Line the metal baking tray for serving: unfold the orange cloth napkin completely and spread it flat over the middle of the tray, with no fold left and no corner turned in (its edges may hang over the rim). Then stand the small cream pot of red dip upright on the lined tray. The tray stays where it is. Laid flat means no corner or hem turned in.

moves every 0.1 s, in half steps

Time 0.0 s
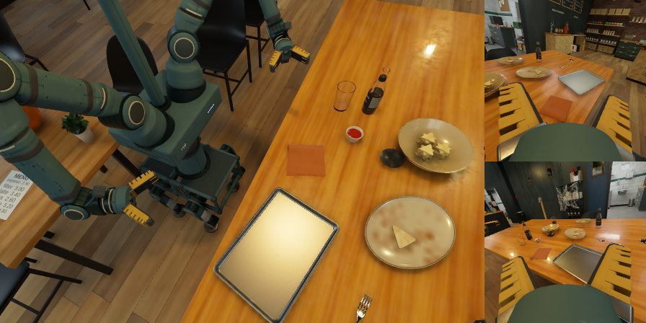C558 R428650319600507506506500400087e374567344 L529657446517511402402505483087e484576506

hold
E508490
E527467
E549441
E561426
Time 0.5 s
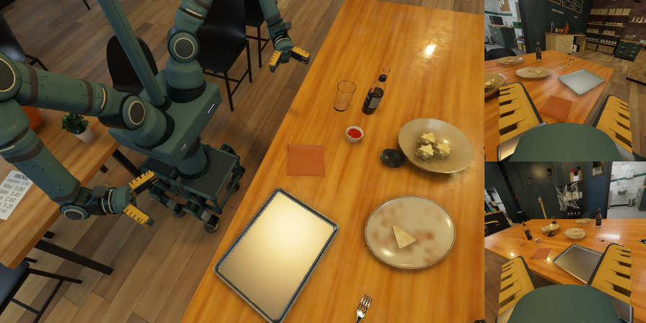C558 R428650319600507506506500400087e374567344 L529657446517511402402505483087e484576506

E555435
hold
hold
hold
hold
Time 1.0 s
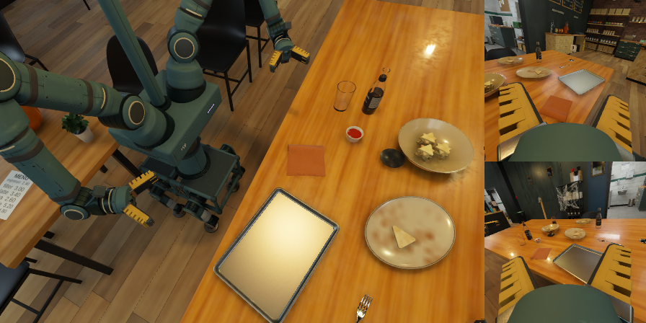C558 R428650319600507506506500400087e374567344 L529657446517511402402505483087e484576506

hold
hold
hold
hold
L500504497501500502500
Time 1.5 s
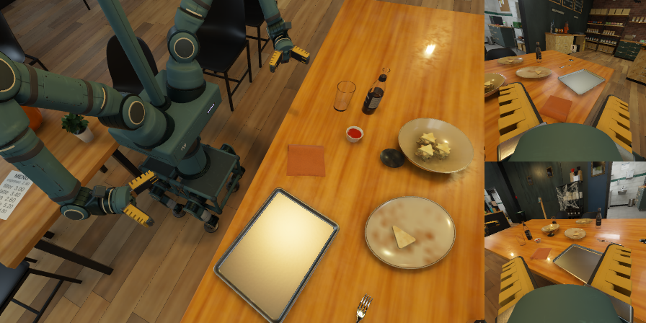C558 R428650319600507506506500400087e374567344 L529657446517511402402505483087e484576506

L501512492505500506500
L500520484507502512500
L500528477511502517500
L500536472513502520500
L500546464517502525500e523514490
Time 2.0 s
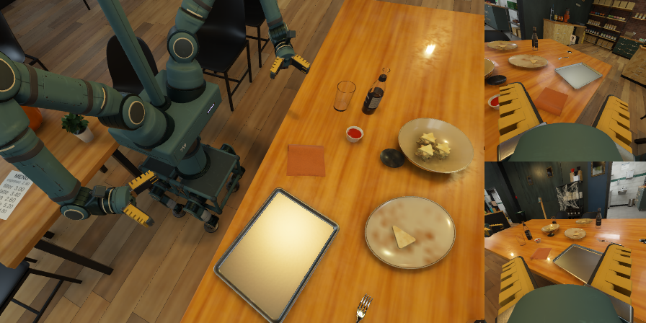C558 R428650319600507506506500400087e374567344 L529664441514522403401494485087e487578504

L499552460520502528500e526516487
L496558457525500531500e528518483
L494564454529498533500e530518476
L493568452532496534500e532520472
L491572451535494534500e532522467
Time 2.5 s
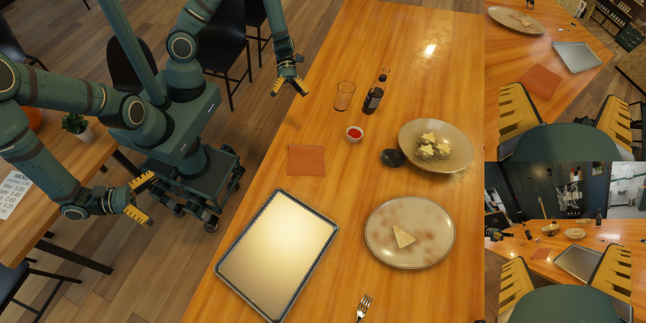C558 R428650319600507506506500400087e374567344 L528680429505546412407470479087e495583499

L490574449536490533500e534524463
L489574450539486530500e533524458
L489572450541484526500e534524455
L487572452543480525500e533526448
L488568453543476519500e530526445
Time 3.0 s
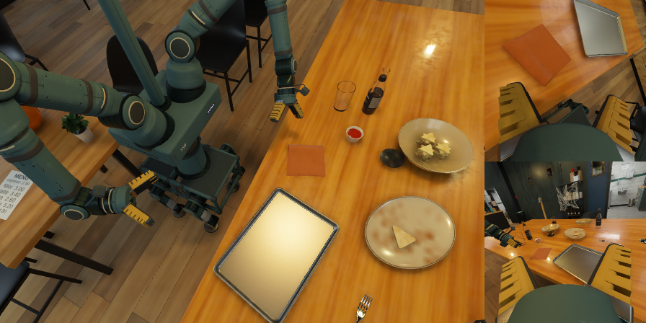C558 R428650319600507506506500400087e374567344 L525700416500574433421459454087e504590488

L488562456542472515500e528528442
L491554456540468509500e527528440
L493548459538466503500e523528439
L493542459536466497500e519528434
L492534461532464492500e516528434
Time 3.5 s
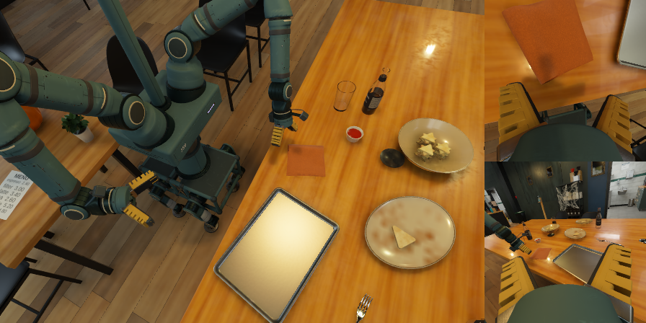C558 R428650319600507506506500400087e374567345 L523713405511592463441477423087e511597472

L493524459527462486500e512528434
L493516459522462483500
L493512462518464481500
L491504463513466477500
L493500465509468475500e501526443
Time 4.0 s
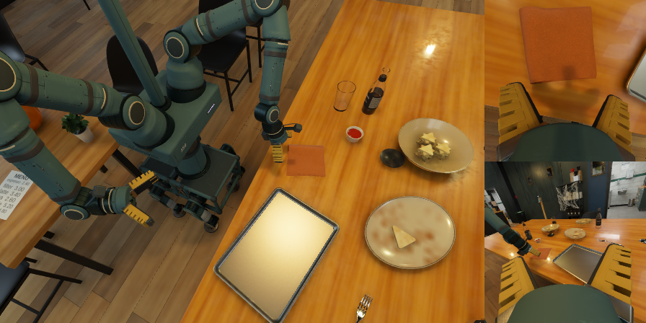C558 R428650319600507506506500400087e374567345 L521716395535593486467498406087e512604455

L491496466504470476500e500526449
L489492467501470476500e497524448
L488488469499474476500e493520449
L487488474498478478500e492518458
L487488477497482480500e492518461
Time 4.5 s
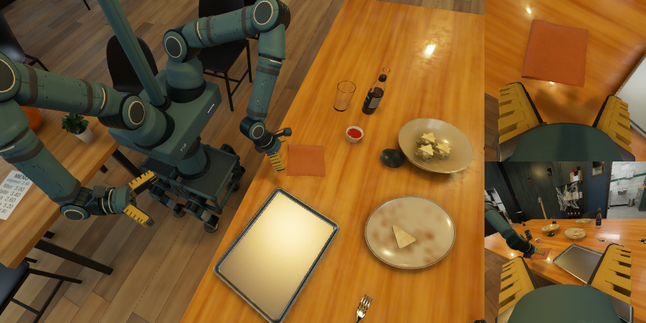C558 R428650319600507506506500400087e374567344 L518713387555583497490503400087e511609443

L489490480496484482500e492514468
L492490483496486485500e493512472
L493492488497490490500e494510479
L494494492498494491500e496506485
L496498495498496494500
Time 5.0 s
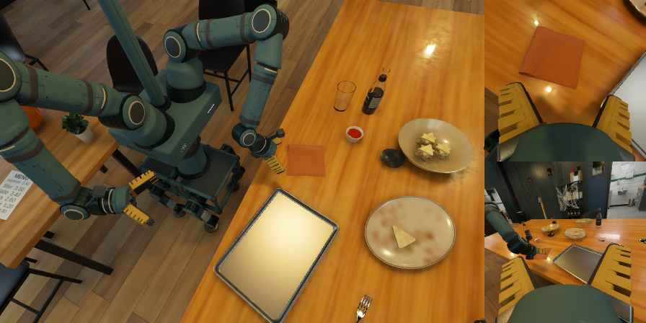C558 R428650319600507506506500400087e374567345 L516711384564577500500500400087e510612437

hold
hold
hold
L507506499500500500466
L516516500500498500500
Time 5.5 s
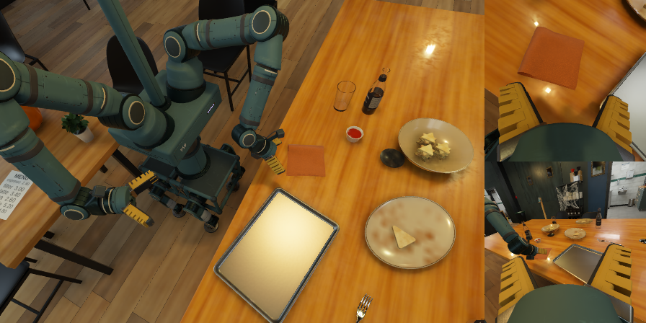C558 R428650319600507506506500400087e374567344 L517712384564576500501500400087e510613436

L530528499501496502500
L539538497501494502500
L544544498500494500500
L544548498500494500500
L540542499500496500500
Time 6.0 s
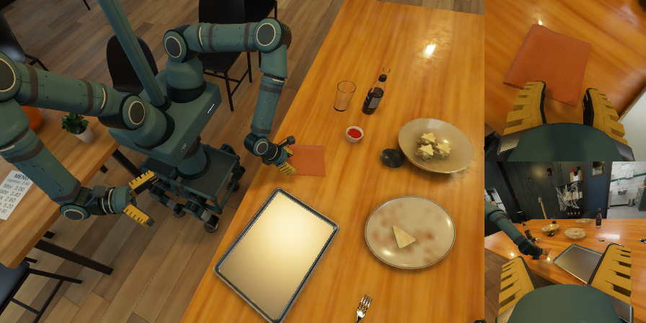C558 R428650319600507506506500400087e374567345 L527723383564577504506500400054e512621435

L530536499500496500500
L520528499
L512520498
L506512501
L503508500500500500490
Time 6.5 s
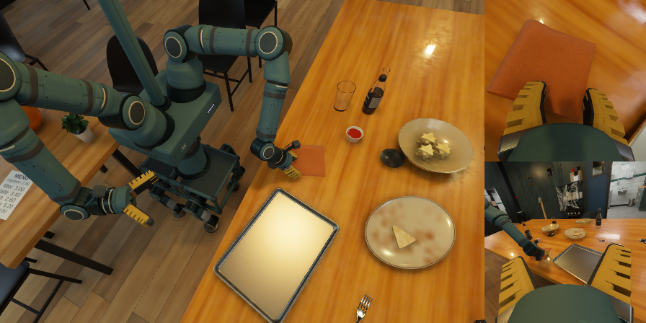C558 R428650319600507506506500400087e374567345 L531728383564577505507501400054e513627434

L501504502
L500502503500500500482
hold
L500500503500500500480
L500502503
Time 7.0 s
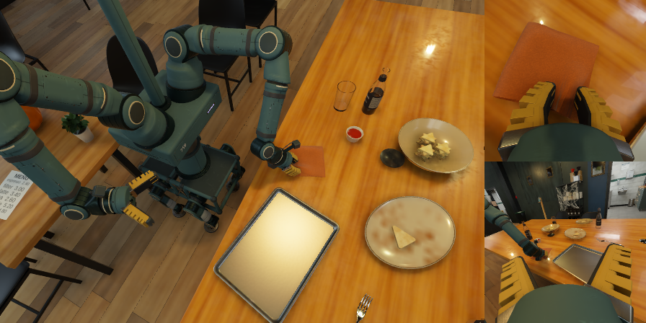C558 R428650319600507506506500400087e374567344 L531728384564577505507501400031e513627435

L501502504500500500490
hold
L500502503500500500490
L500502503
L500500503500500500493
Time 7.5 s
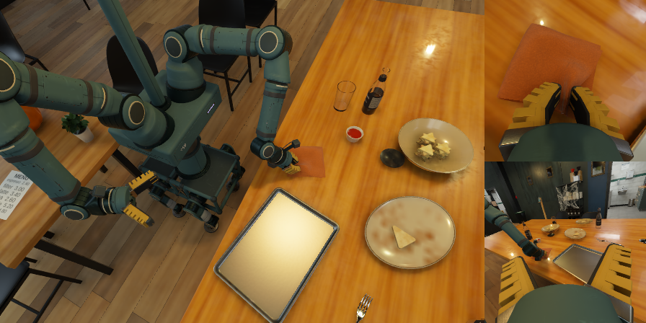C558 R428650319600507506506500400087e374567344 L531729385564577506507501400011e513627435

L500502503
L500502503
hold
hold
hold
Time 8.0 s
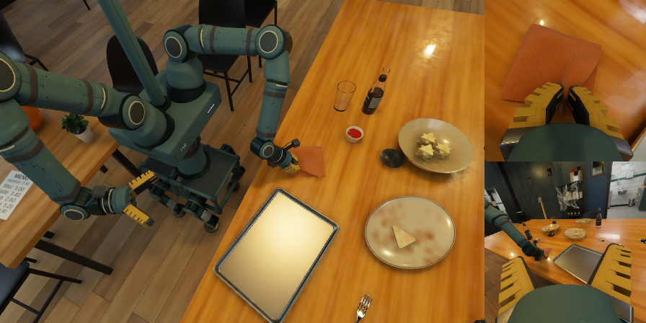C558 R428650319600507506506500400087e374567344 L531728385564577505507501400008e513627435

hold
hold
hold
hold
hold
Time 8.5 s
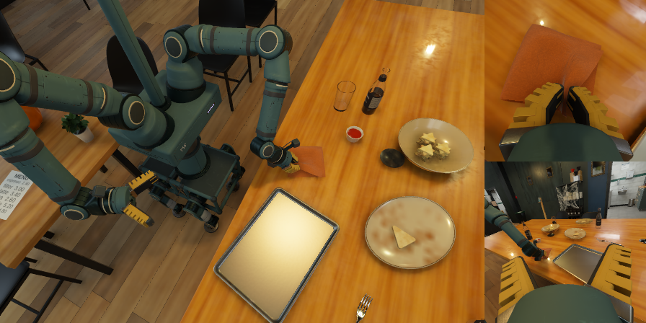C558 R428650319600507506506500400087e374567344 L531728385564577505507501400008e513627435

hold
hold
hold
hold
hold
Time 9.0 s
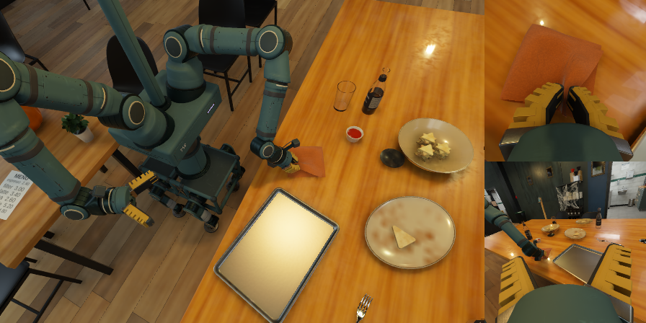C558 R428650319600507506506500400087e374567344 L531728385564577505507501400008e513627435

hold
hold
hold
hold
hold
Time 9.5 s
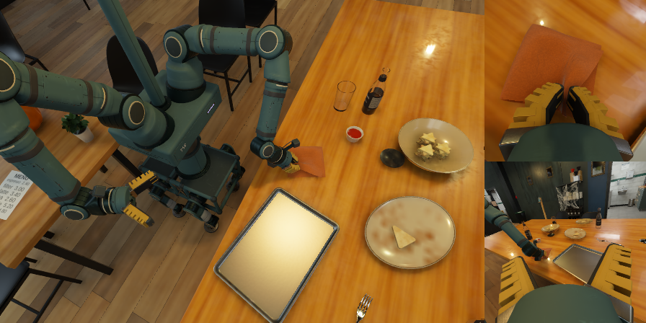C558 R428650319600507506506500400087e374567344 L531728385564577505507501400008e513627435

hold
hold
hold
hold
hold
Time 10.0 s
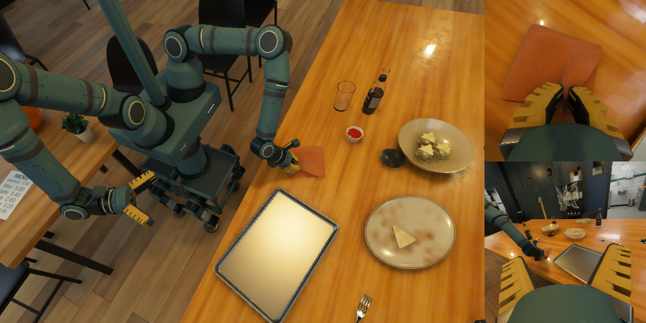C558 R428650319600507506506500400087e374567344 L531728385564577505507501400008e513627435

hold
hold
hold
hold
hold
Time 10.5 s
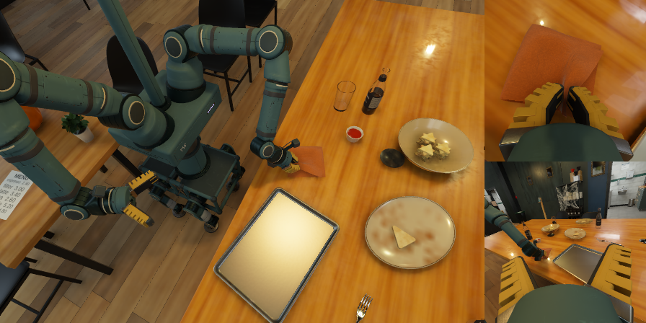C558 R428650319600507506506500400087e374567344 L531728385564577505507501400008e513627435

hold
hold
hold
hold
hold
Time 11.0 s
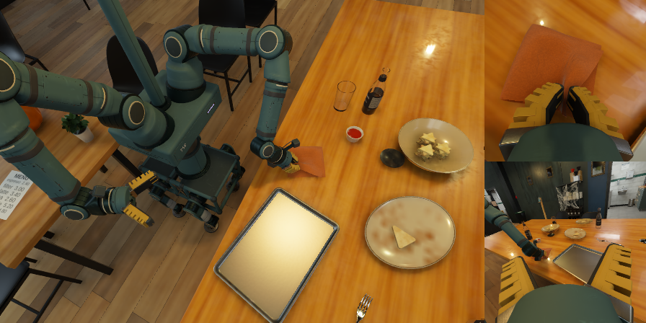C558 R428650319600507506506500400087e374567344 L531728385564577505507501400008e513627435

hold
hold
hold
hold
hold
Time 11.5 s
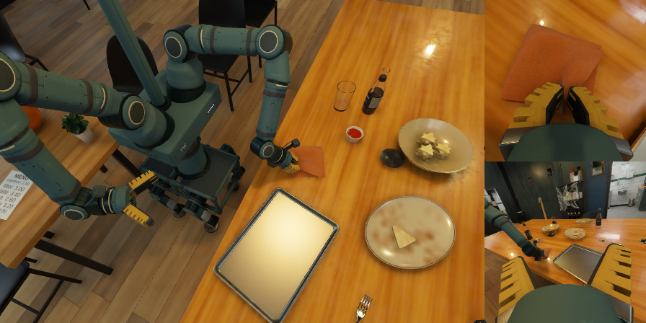C558 R428650319600507506506500400087e374567344 L531728385564577505507501400008e513627435

hold
hold
hold
hold
hold
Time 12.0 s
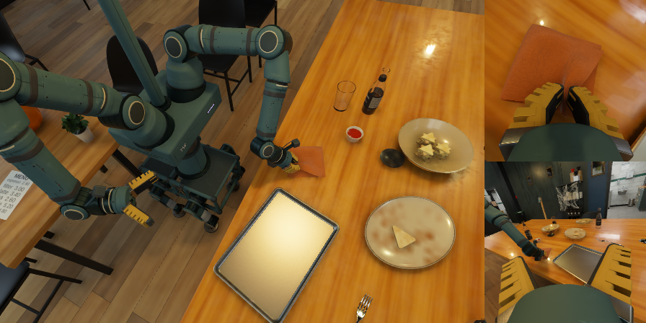C558 R428650319600507506506500400087e374567344 L531728385564577505507501400008e513627435

hold
hold
hold
hold
hold
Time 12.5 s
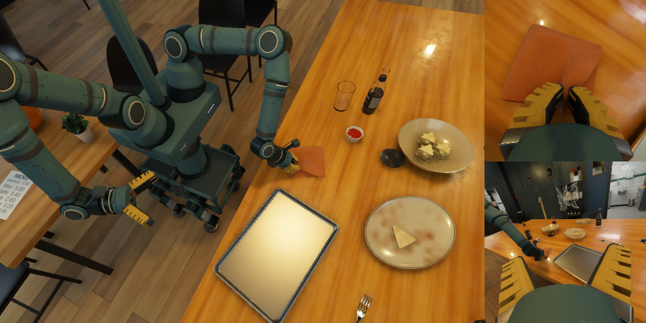C558 R428650319600507506506500400087e374567344 L531728385564577505507501400008e513627435

hold
hold
hold
hold
hold
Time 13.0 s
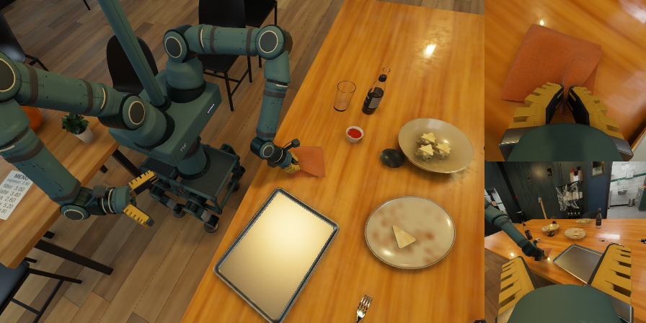C558 R428650319600507506506500400087e374567344 L531728385564577505507501400008e513627435

L501500502
hold
L500498500
L502496499
L502496499
